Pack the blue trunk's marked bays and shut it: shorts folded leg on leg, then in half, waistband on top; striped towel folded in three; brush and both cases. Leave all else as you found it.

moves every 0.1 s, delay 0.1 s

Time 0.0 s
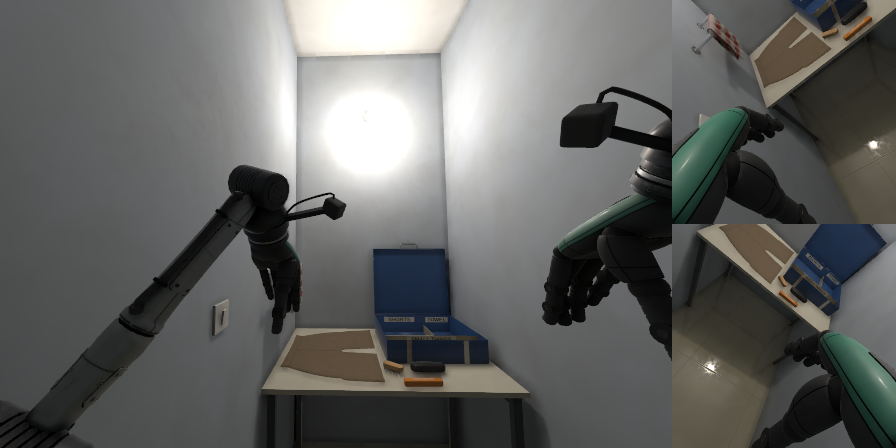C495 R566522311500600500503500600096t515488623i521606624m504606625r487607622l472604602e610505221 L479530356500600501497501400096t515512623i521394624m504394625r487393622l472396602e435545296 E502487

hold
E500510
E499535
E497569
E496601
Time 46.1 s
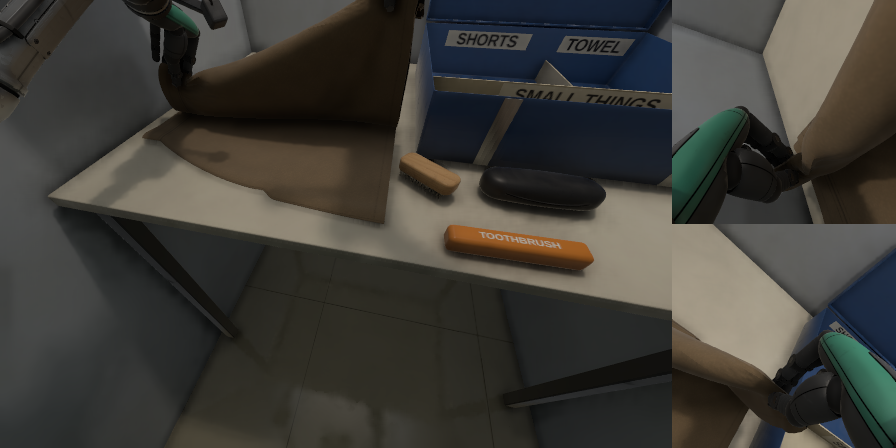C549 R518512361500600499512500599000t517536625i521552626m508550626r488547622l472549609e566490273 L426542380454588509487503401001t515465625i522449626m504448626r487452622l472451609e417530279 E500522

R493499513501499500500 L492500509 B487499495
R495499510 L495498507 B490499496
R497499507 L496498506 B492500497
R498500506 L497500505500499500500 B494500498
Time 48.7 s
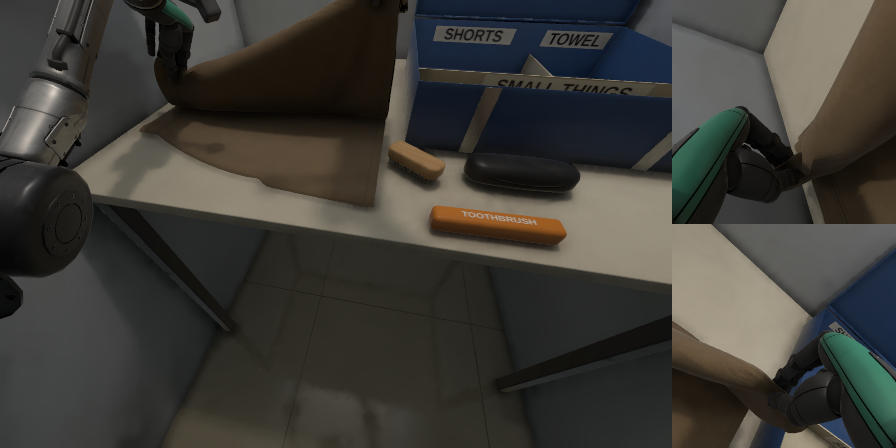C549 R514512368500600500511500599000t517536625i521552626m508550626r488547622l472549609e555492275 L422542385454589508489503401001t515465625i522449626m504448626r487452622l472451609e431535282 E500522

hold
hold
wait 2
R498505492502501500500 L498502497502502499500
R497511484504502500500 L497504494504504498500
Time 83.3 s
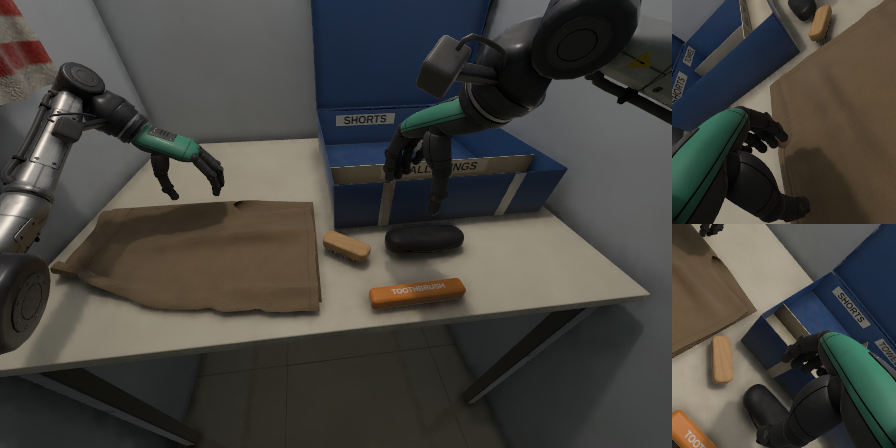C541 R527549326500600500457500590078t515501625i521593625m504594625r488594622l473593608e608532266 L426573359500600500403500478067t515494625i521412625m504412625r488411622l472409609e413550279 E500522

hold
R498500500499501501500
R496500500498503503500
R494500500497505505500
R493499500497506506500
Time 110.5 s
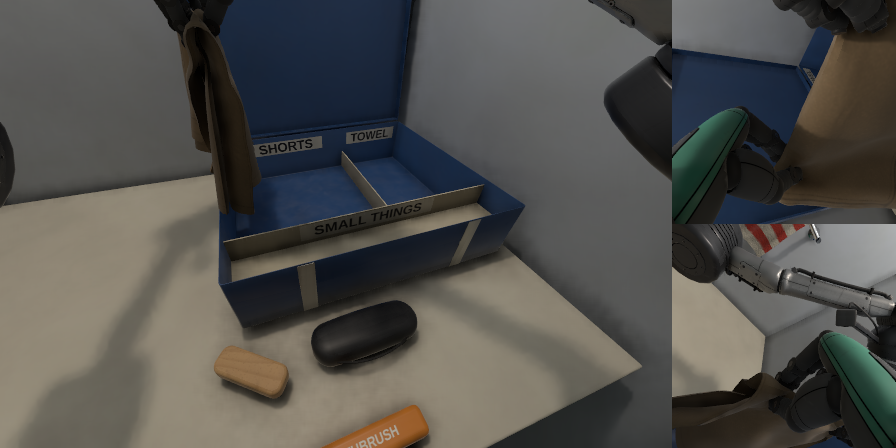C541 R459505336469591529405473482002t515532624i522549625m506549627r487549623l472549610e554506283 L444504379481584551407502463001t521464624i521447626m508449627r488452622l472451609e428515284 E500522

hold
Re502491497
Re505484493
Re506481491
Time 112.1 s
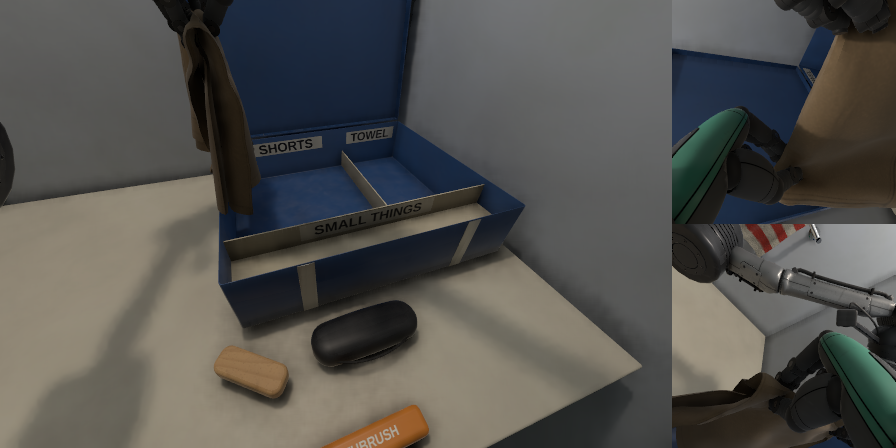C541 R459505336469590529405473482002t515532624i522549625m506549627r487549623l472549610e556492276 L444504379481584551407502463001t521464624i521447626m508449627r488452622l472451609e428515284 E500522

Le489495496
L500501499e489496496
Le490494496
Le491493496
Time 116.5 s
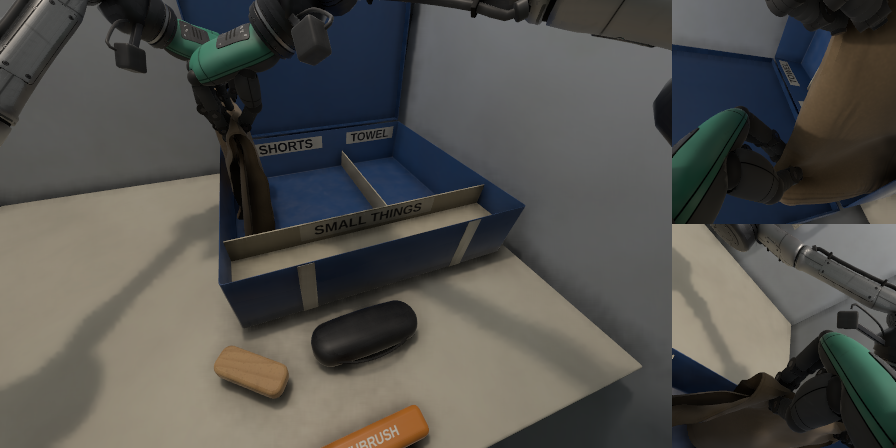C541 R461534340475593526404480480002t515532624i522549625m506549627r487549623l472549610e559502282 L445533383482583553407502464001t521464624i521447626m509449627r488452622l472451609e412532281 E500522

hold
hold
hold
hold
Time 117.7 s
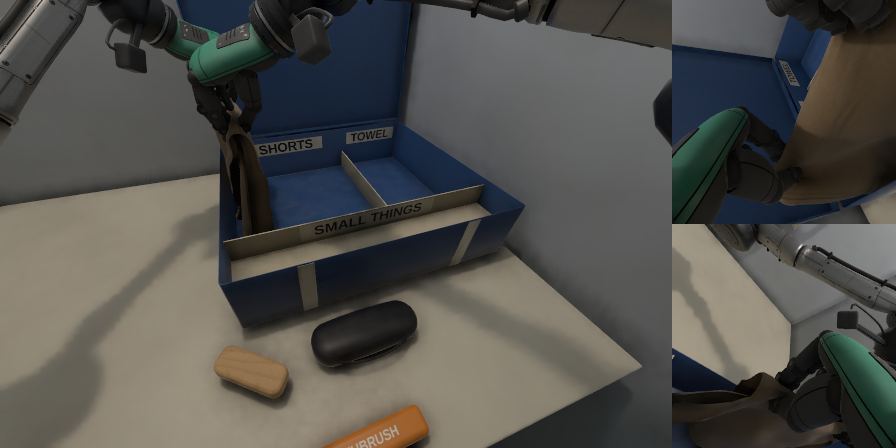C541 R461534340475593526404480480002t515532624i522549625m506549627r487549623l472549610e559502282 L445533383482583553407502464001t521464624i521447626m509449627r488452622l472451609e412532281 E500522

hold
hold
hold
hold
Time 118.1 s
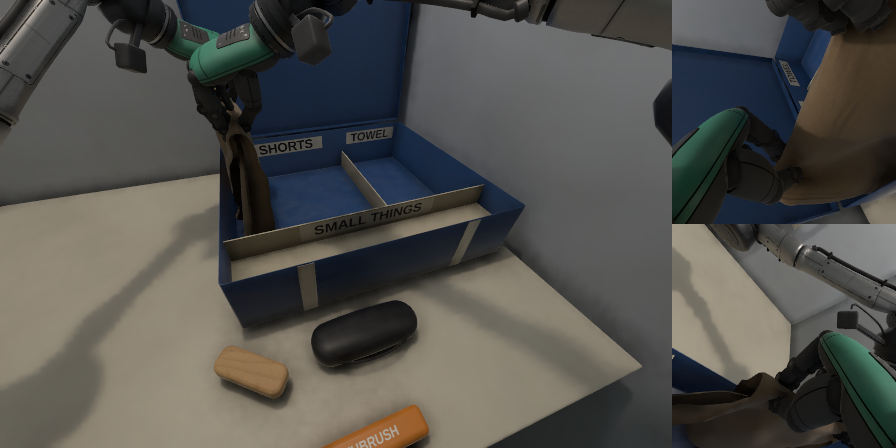C541 R461534340475593526404480480002t515532624i522549625m506549627r487549623l472549610e559502282 L445533383482583553407502464001t521464624i521447626m509449627r488452622l472451609e412532281 E500522

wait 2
R505501500 L504502502
R510503502 L509504504
R514505503 L512505505
R515504503 L511505505
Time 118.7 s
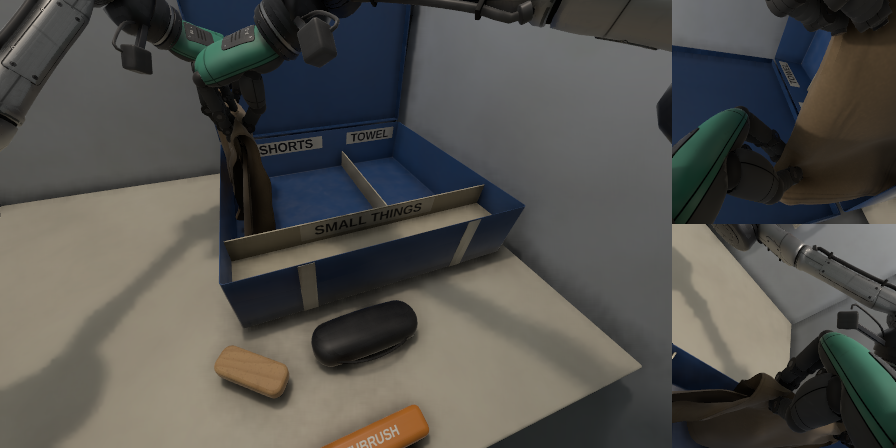C541 R463534340475593526404480480002t515532624i522549625m506549627r487549623l472549610e560503282 L447534384482583553407502464001t521464624i521447626m509449627r488452622l472451609e414532281 E500522

R514504503 L511505505
R513504503 L511505504
R513506503 L511507504
R513507503 L511509505
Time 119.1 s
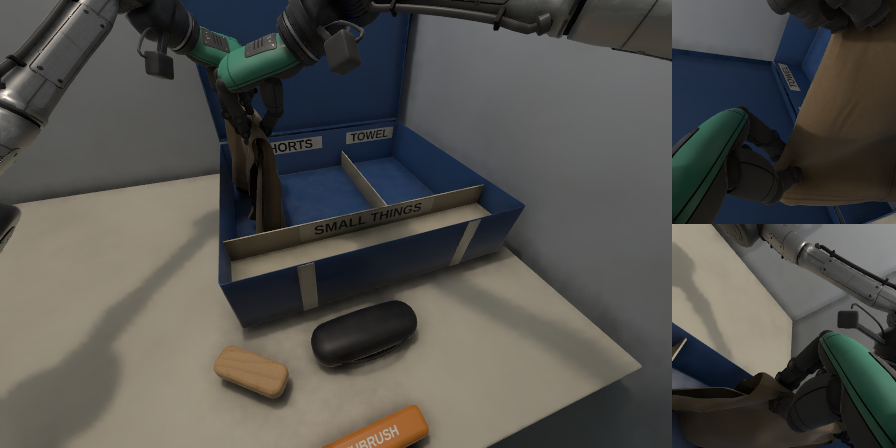C541 R468536342475593526404480480002t515532624i522549625m506549627r487549623l472549610e564504282 L452536386482583553407502464001t521464624i521447626m509449627r488452622l472451609e417532283 E500522

R514507504499500499500 L511509505
R514507503 L512509505501500501500
R513507503 L512509505
R513508503500500498500 L511509505
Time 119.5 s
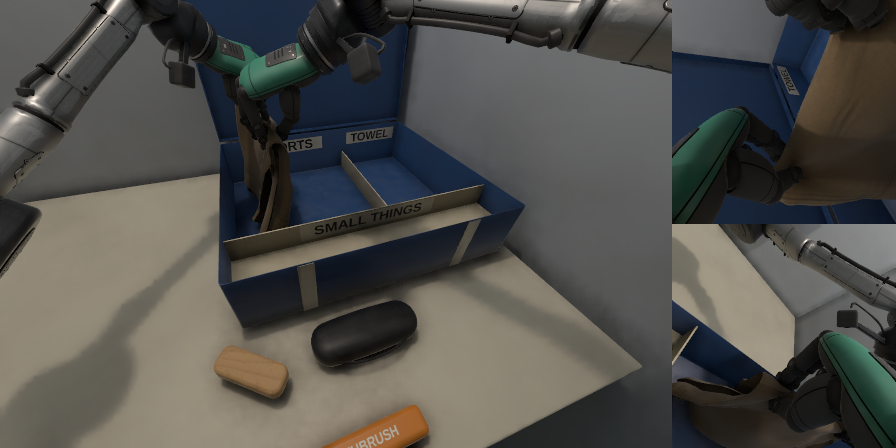C541 R473539344475594525404480480002t515532624i522549625m506549627r487549623l472549610e567506282 L457539387481583553407502464001t521464624i521447626m509449627r488452622l472451609e419533284 E500522

R513508503 L511508505501500500500
R514508503 L511509504
R514510503499500499500 L511511504
R513512503 L511513505501500501500
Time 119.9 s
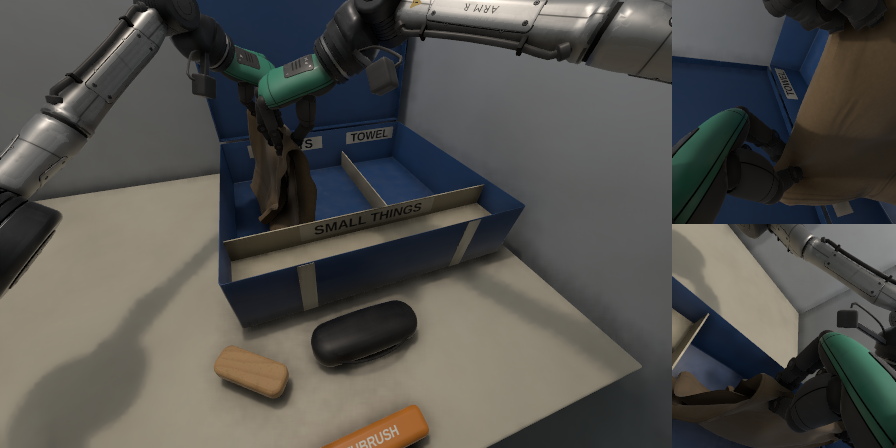C541 R479542346477594525404482480002t515532624i522549625m506549627r487549623l472549610e570508282 L462542389481583553407502464001t521464624i521447626m509449627r488452622l472451609e423534285 E500522

R513513503 L511515505
R513513503 L510515504
R514513503500501499500 L511515504501499500500
R513513502 L511514504
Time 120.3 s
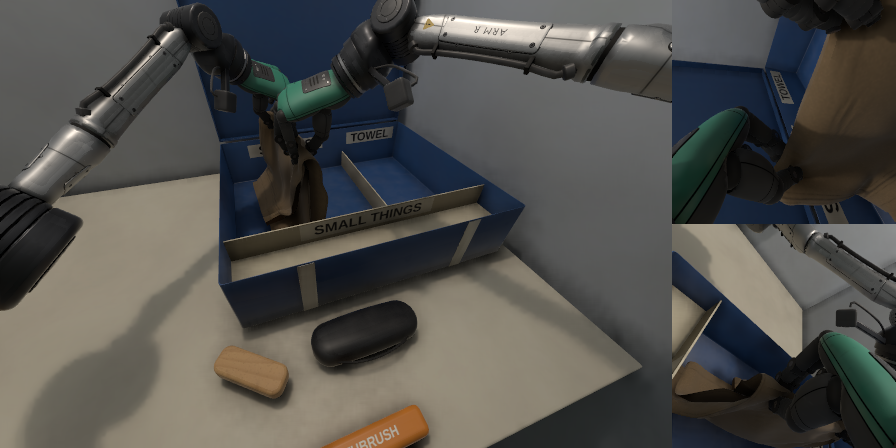C541 R484548348477594524404482480002t515532624i522549625m506549627r487549623l472549610e573510282 L467548391481582554407502464001t521464624i521447626m509449627r488452622l472451609e425536285 E500522

R513513503499500499500e505501499 L510514505501500500500
R513513503e505502499 L510515505e505503500
R513513503500500498500e506506500 L510515505501500501500
R514513502e507506500 L510514504
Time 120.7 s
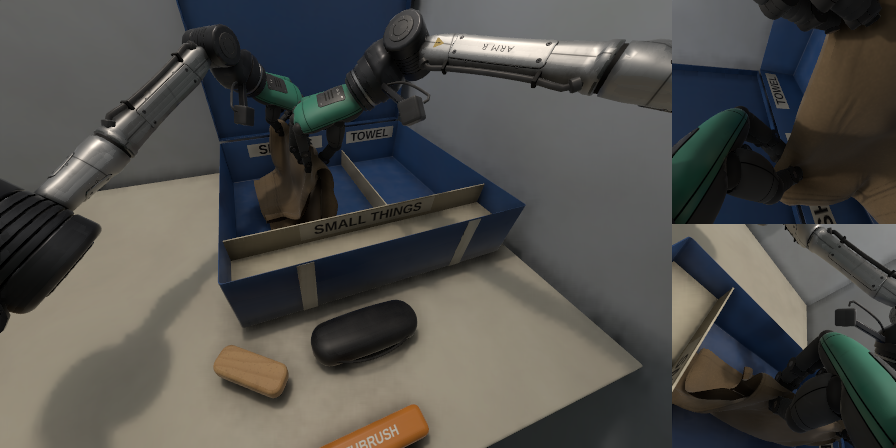C541 R489553349478595524404483480002t515532624i522549625m506549627r487549623l472549610e576512282 L472553392481582554407502464001t521464624i521447626m509449627r488452622l472451609e428538286 E500522

R513514502 L510516503
R512516502499500499500 L509517504501500500500
R511518502 L508519504
R511517503 L508519504
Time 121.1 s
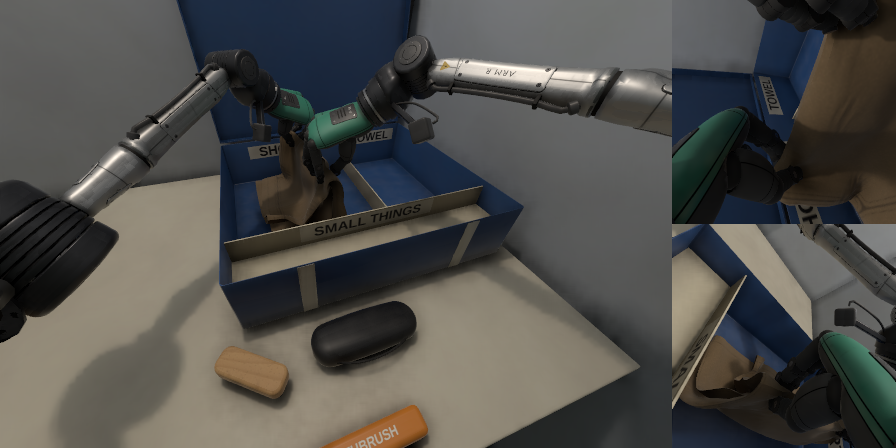C541 R494559351479595524403484480002t515532624i522549625m506549627r487549623l472549610e578516283 L477559394481581555407502464001t521464624i521447626m509449627r488452622l472451609e431540287 E500522

R511517502 L508518504501500501500
R512516502 L508517504502500501500
R512517502499500498500 L508518504
R511517502 L508519504
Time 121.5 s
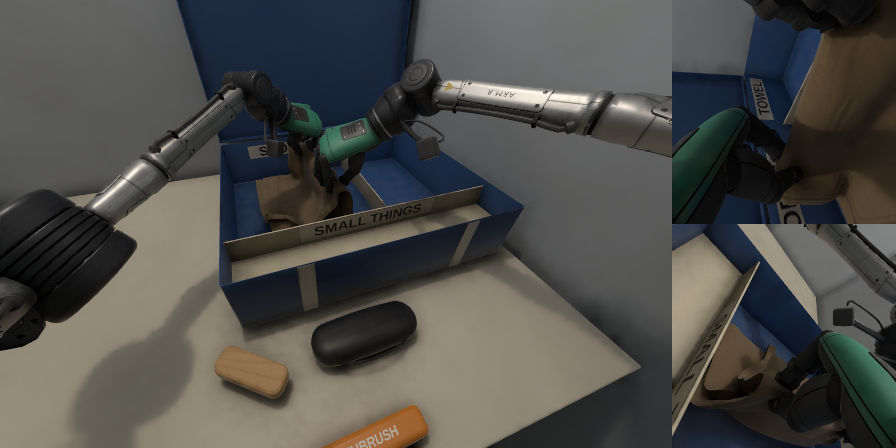C541 R498566353479595523403484479002t515532624i522549625m506549627r487549623l472549610e580519283 L481566396481581556406502465001t521464624i521447626m509449627r488452622l472451609e434542287 E500522

R511517502 L508518504
R511516502 L507517503
R508510500 L504511502
R503504499
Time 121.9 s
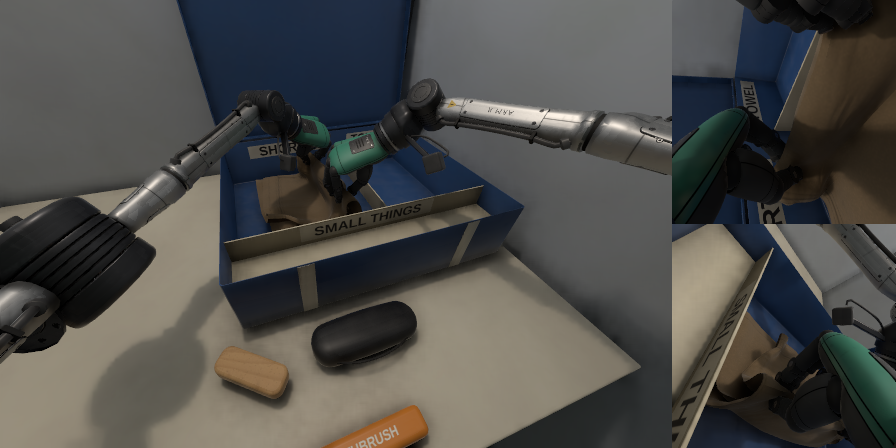C541 R502573354480595523403485479002t515532624i522549625m506549627r487549623l472549610e581522283 L485573397481580556407502465001t521464624i521447626m509449627r488452622l472451609e438544287 E500522

hold
hold
L498502501
hold
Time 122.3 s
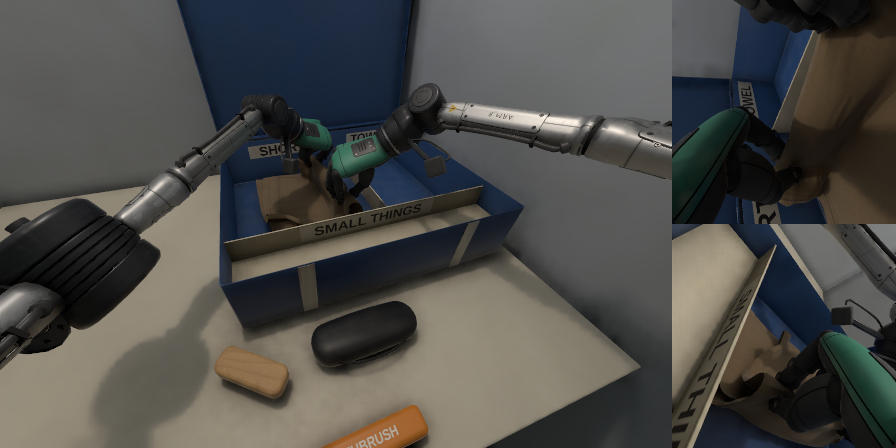C541 R503574354481595523403485479002t515532624i522549625m506549627r487549623l472549610e581523283 L486574397481580556406502465001t521464624i521447626m509449627r488453622l472451609e439545287 E500522

R503504499500501499500 L501505501501499501500
R505507499 L503508502
R507509499499500498500 L505510502502500501500
R507509499 L505510502
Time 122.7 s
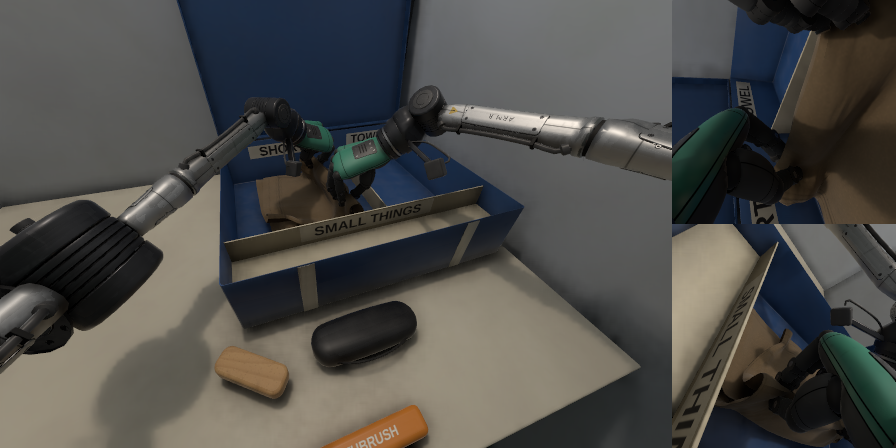C541 R504575355481595523403486480002t514532624i522549625m506549627r487549623l472549610e582523283 L487575397480580557407502464001t521464624i521447626m509449627r488453622l472451609e440545287 E500522

R507509499 L505511501
R507508499500500498500 L505511501
R507508499 L505511502501500501500
R506509499 L504511502502500501500
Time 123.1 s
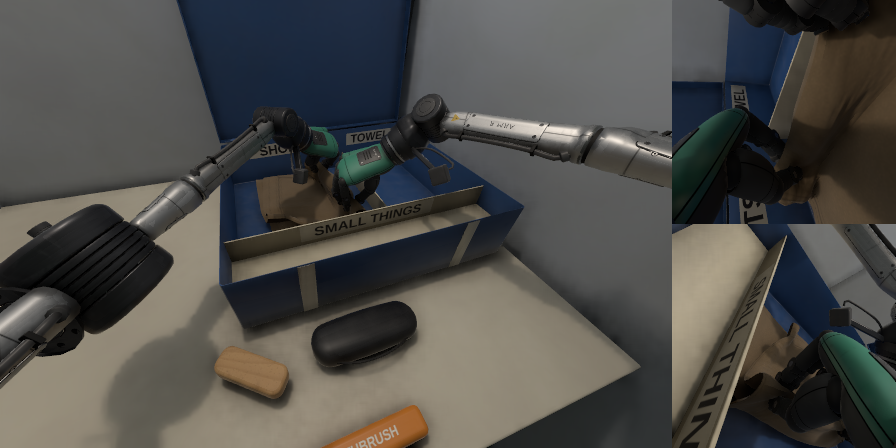C541 R506578355483596523403487479002t514532624i522549625m506549627r487549623l472549610e582524283 L490579398480579558407502464001t521464624i521447626m509449627r488453622l472451609e442546287 E500522

R507510499499501498500 L505511502
R507509499 L504511502
R505506499 L502508501
hold
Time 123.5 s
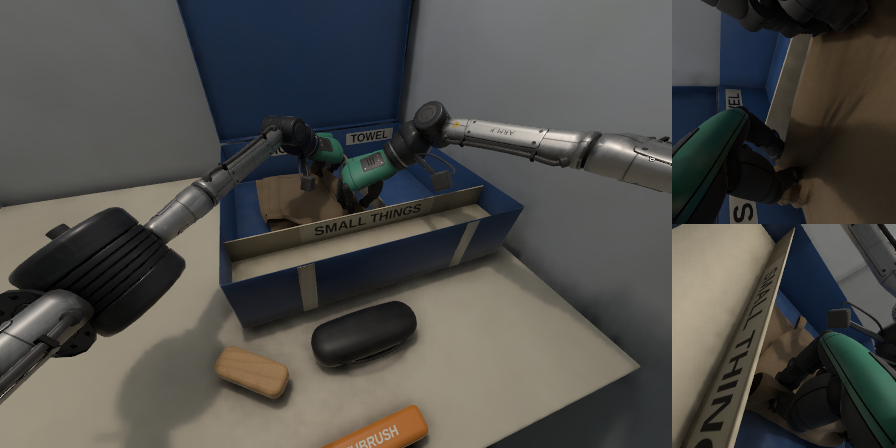C541 R509582355485596522403489480002t514532624i522549625m506549627r487549623l472549610e582526283 L493582398480578559406502465001t521464624i521446626m509449627r488453622l472451609e445547287 E500522

hold
hold
hold
Rt504533486i497482491m499489493r500500499l500501500 Lt499469486i498519491m496512493r499499500l500498500
Rt502519494i499498499m499501498r500507500l499506500 Lt497484494i499507496m496501497r499492500l499492501
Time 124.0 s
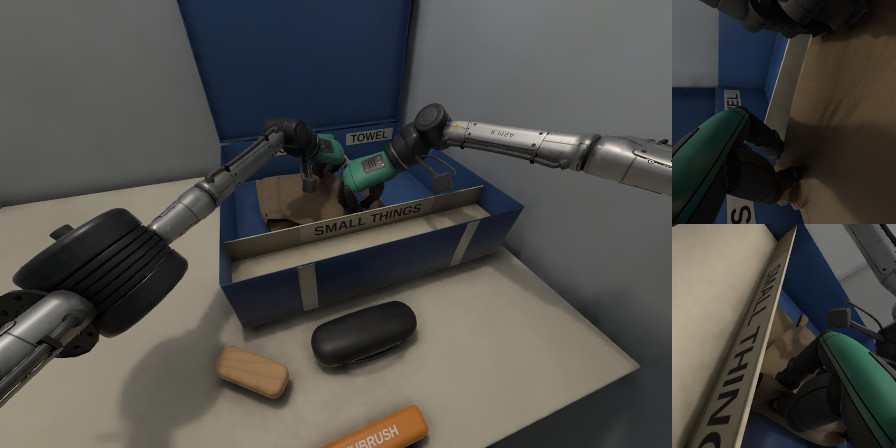C541 R509582355485596522403489480002t514532624i522549625m506549627r487549623l472549610e583526283 L493582398480578559406502465001t521464624i521446626m509449627r488453622l472451609e446547287 E500522

Rt501500500i499512501m499513499r500514500l499518501 Lt495503500i499490500m498489500r500486500l499482501
Rt501491501i499517501m499516499r500516500l500519500 Lt494512500i499486499m501486499r500484500l500481500
Rt501489501i499517500m499513499r501510499l501511499 Lt494515501i500487499m501487499r501490499l501488499
Rt501490500i500510498m500509499r500508499l501507499 Lt496513501i500490499m501490499r500491500l501494499
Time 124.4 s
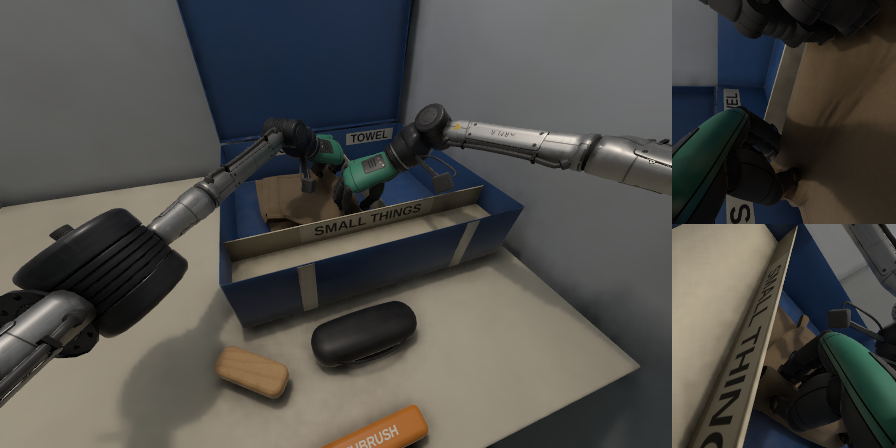C541 R509582355485596522403489480014t514531624i521560626m504561626r487562623l471565610e583526283 L493583398479578559407502465013t517466624i521437626m503439626r487439622l471435610e446547287 E500522

Rt501497500i500503499m500504500 Lt499505501i500497500m501495500l501497500
Rm500501500 Lt501500500i500501500m500499500
Rt500502500i500499500 Lt501498500
L500500500i500502500
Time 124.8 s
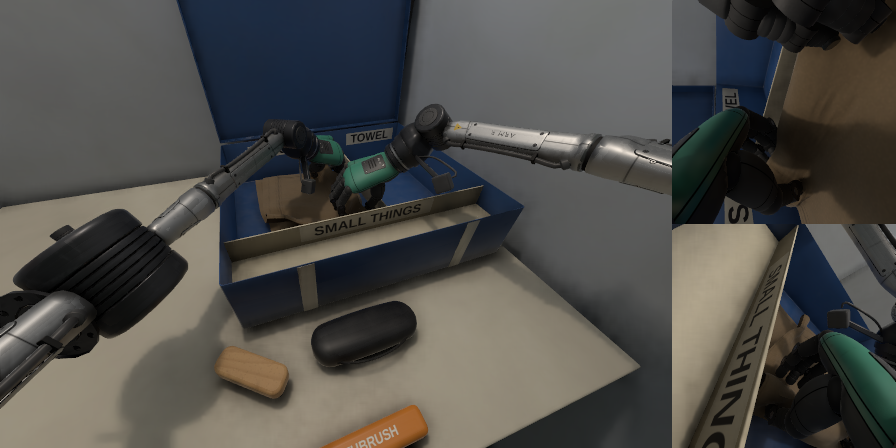C541 R509583355485596522403489480031t515523625i521569626m504569625r487570622l472572609e583526283 L493583398479578559407502465031t515476624i521430625m504431625r487431622l472428609e446547287 E500522

hold
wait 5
R501497500 L501498499501500500500
R502493500 L503493499
R504489500 L504489499
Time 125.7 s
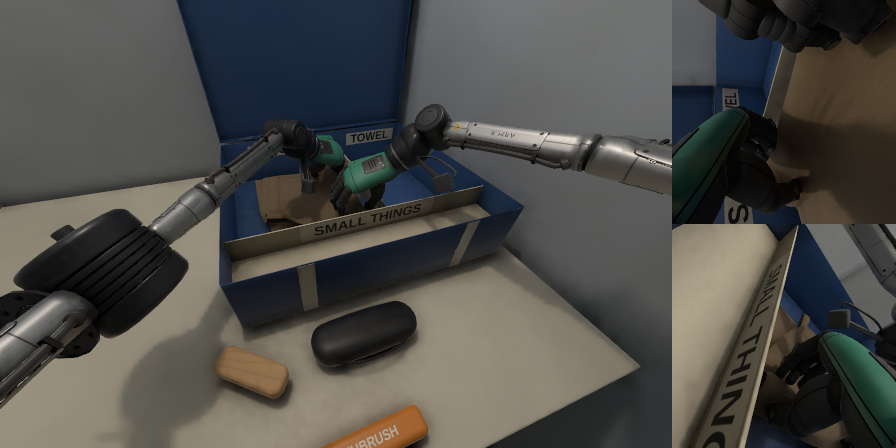C541 R509582355485596522403490480030t515524624i521569625m504569625r487570622l472572609e583526283 L493583398479578559407502465029t515475625i521431625m504431625r487431622l472428609e445548287 E500522

R505487500 L505487499
R505487501 L505487499501500501500
R505487501 L505487499
R504485499 L502484497
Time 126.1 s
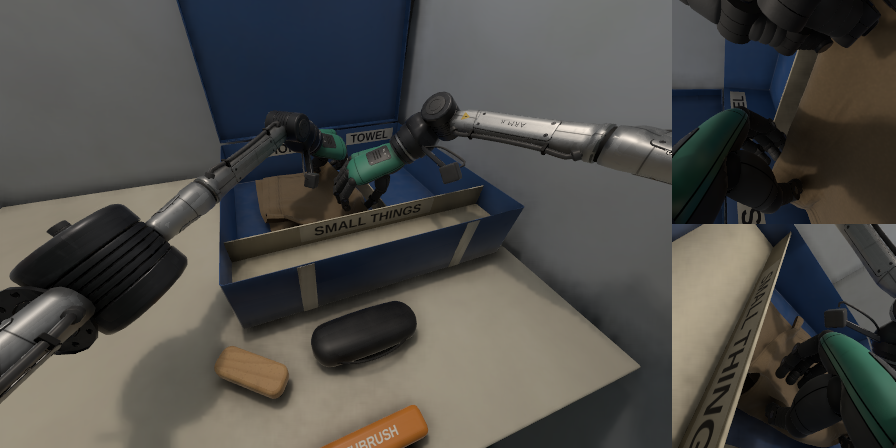C541 R511578355485596522403489480030t515525624i521569625m504569625r487570622l472572609e584524282 L495578398479577560407502465029t515475625i521431625m504431625r487431622l472428609e446546287 E500522

R501479497500501500500 L497479493500499499500
R499473495500503501500 L492474491499499498500
R499470494499503501500 L489472490498499498500
R500471494499503501500 L490471489498499499500
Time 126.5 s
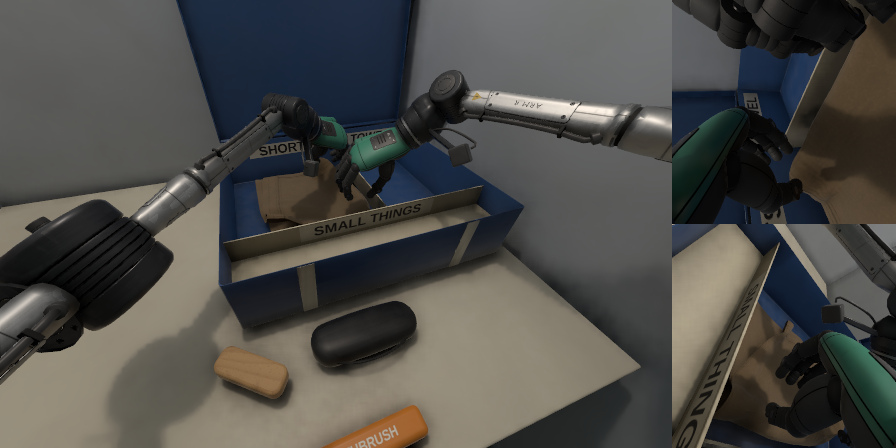C541 R512569354485596522402489482029t515525624i521569625m504569625r487570622l472572609e586520280 L494570396479577560407503464029t515475625i521431625m504431625r487431622l472428609e442545287 E500522

R500472495499503501500 L490472489498499499500e482491500
R500472495500503500500e503483494 L490472490498499498500
R499472495500503500500 L489472490498498498500
R499471494499503501500 L490471490
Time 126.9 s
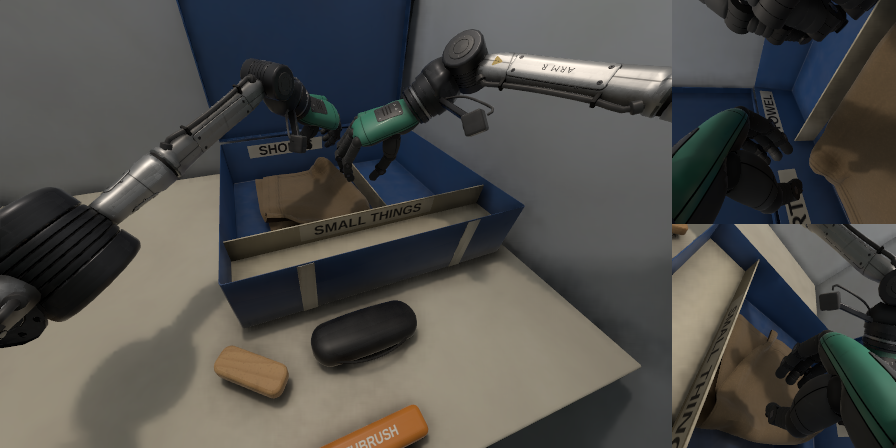C541 R512557352485596522402488487029t515525624i521569625m504569625r487570622l472572609e587514278 L489559391480579557407504462029t515475625i521431625m504431625r487431622l472428609e434541287 E500522

R500472494499503501500 L491472490499499499500
R500477496500503501500 L493477492
R499488498 L496488495499500499500
hold
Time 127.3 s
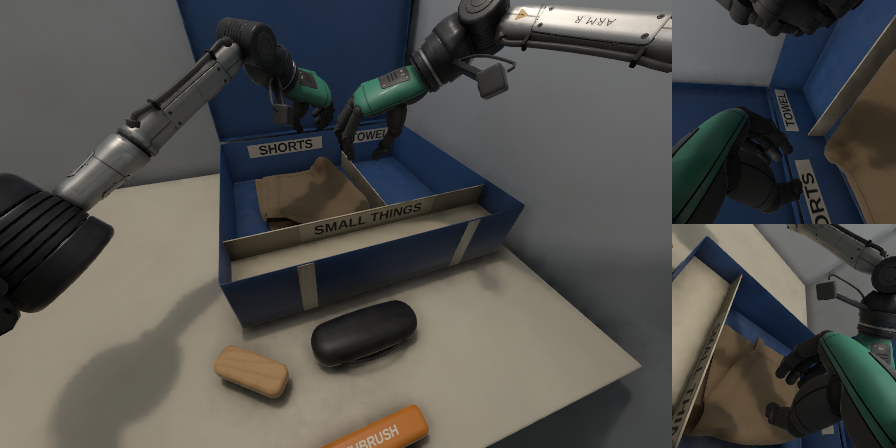C541 R512546350485596522401487491029t515525624i521569625m504569625r487570622l472572609e588508276 L486547388481580556408505461029t515475625i521431625m504431625r487431622l472428609e430538287 E500522

R500500500
hold
L500499500
Le497493500
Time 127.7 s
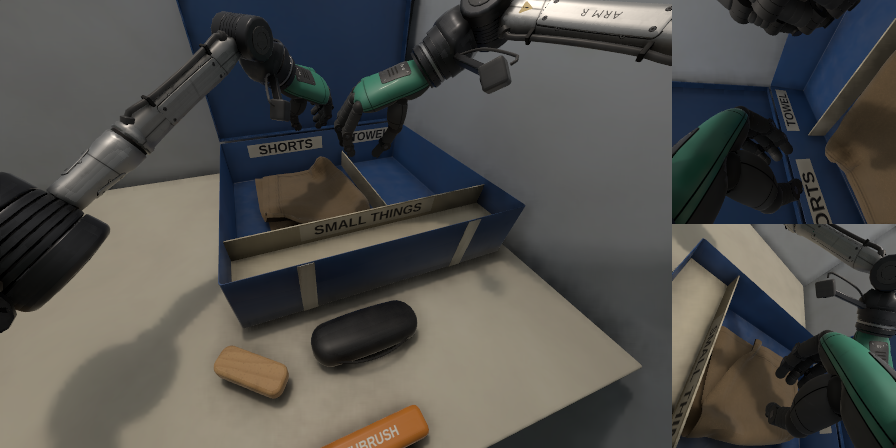C541 R512545350485596522401486492029t515525624i521569625m504569625r487570622l472572609e588508275 L485547387481581555408505461029t515475625i521431625m504431625r487431622l472428609e430538286 E500522

Le494489499
R500499498 L499501500500499500500t500496500i500503500m500503500r500504500l500503500
R498496491501502500500 L498511503501497498500t500491500i500508500m500509500r500509500l500509500e494502499
R496492485502504500500 L496520507502495497500t500496499i500501500m500501500r500506500l500506500e494509499
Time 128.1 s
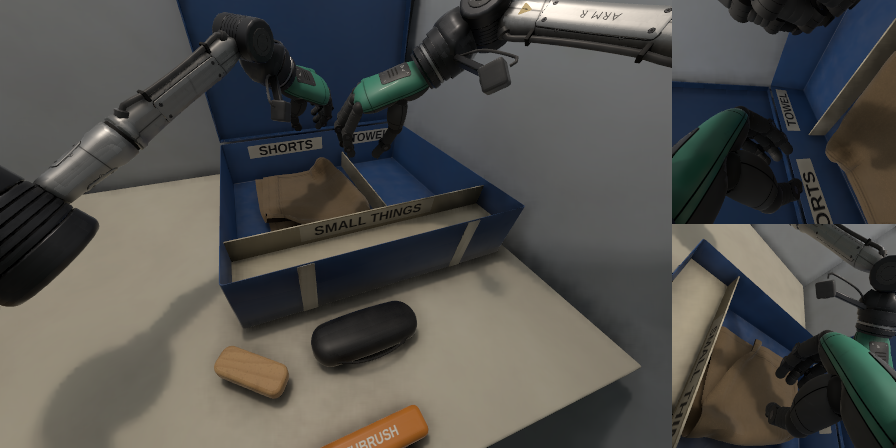C541 R512546350485596522401486491029t515525624i521569625m504569625r487570622l472572609e589508275 L485547388481581556408505460028t515475625i521432625m504432625r487431622l472429609e429535286 E500522

R495490481502505500500 L495525509502494496500t501485496i500507498m500504499r500505500l500506500
R494489480502505500500 L495525509502494496500t500497500i500504500m500504500r500503500l500504500
R495490480502505501500 L495525509502494496500i500503500r500503500
R495490481502504501500 L495525509503494496500t499502502i500502501m500503500
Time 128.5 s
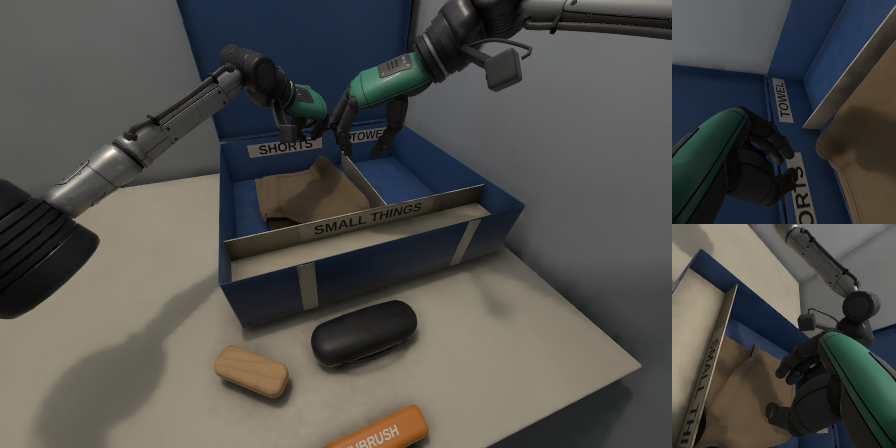C541 R510542343486596526401487497029t515525624i521569625m504569625r487570622l472572609e594504270 L484556391480580556412511453009t516463623i521440624m504438625r487439622l472438610e427539286 E500522

R495490481502504500500 L495525510503494497500t501491498i500504499m500502499
R495490481502504500500 L495525510503494497500t502479492i499510496m500506497
R495490481502505500500 L496524509503495496500t500502500i500500501m500501500
R495491481502505501500 L496523508502495497500i500497502
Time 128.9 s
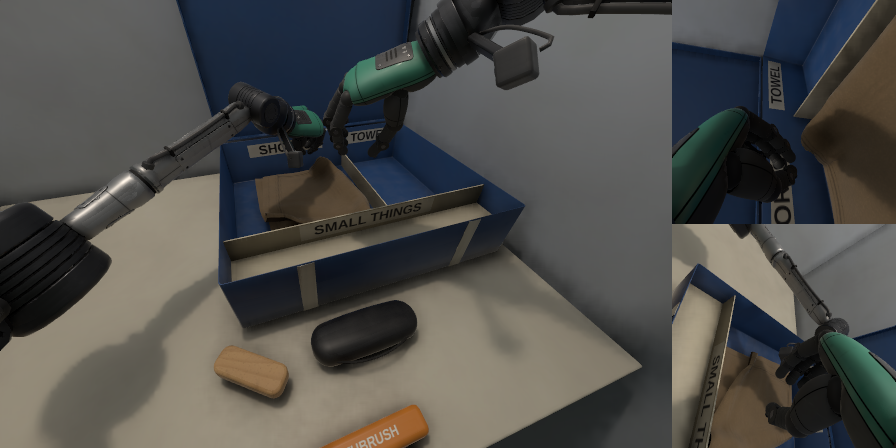C541 R508538335488595530401486503029t515525624i521569625m504569625r487570622l472572609e598500265 L482567395480579557417517447000t516456622i521445624m504443624r487441622l472439609e427545285 E500522

R495492483 L500520507501497498500m500497502
R496493484501502501500 L504516506
R497494485501502501500 L506514505
R497494485501502501500 L506513505
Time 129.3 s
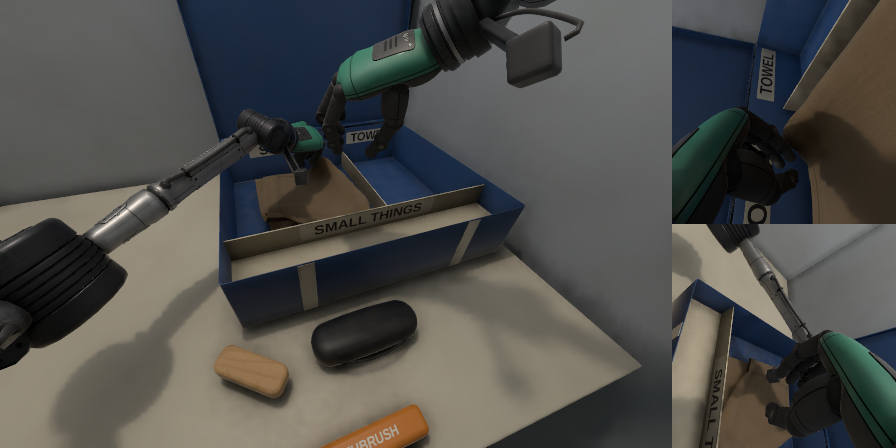C541 R506534329488594533402485508029t515525624i521569625m504569625r487570622l472572609e600496260 L481576398480579558420521443008t515464624i521442626m504441625r487441622l472439609e430549285 E500522

R496494486501502501500 L506513504
R496494486501502502500 L506512504
R497495488501502501500 L508509504
R498497490501502501500e504501496 L510504503
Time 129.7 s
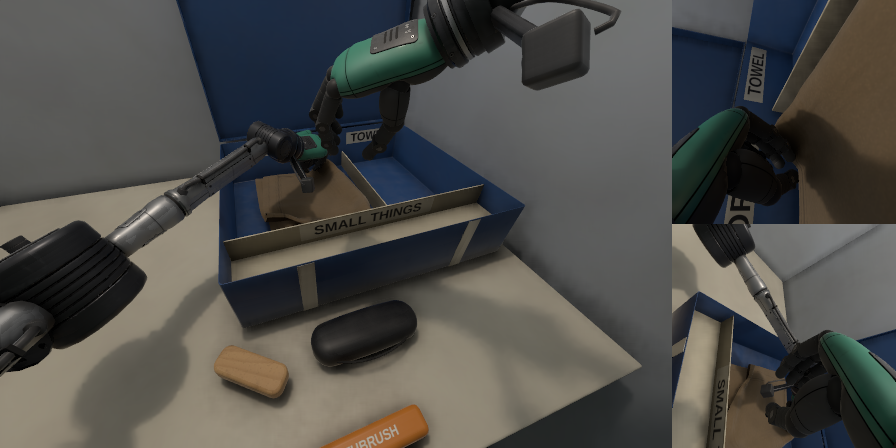C541 R504532323487593535402483511029t515525624i521569625m504569625r487570622l472572609e602494256 L484581400480579558420521444008t515465624i521442626m504441625r487441622l472439609e434550285 E500522

R498498491 L510501503
R498498492501501501500 L510501503
R497498492501501501500 L510502503
R497498491 L511502503
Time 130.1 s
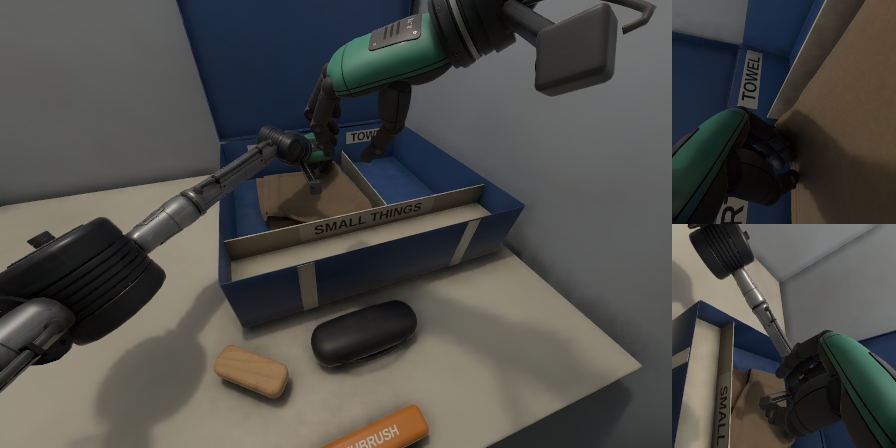C541 R503531319487592536403481513029t515525624i521569625m504569625r487570622l472572609e603494254 L488583402480579558420521444008t515465624i521442625m504441625r487441622l472439609e439549286 E500522

R497498491501501501500 L510502503
R498498492e503501497 L511502503
R498499491501501501500e504503498 L510502503i500499500
R498498492500502501500e503503499 L510502504i501498500
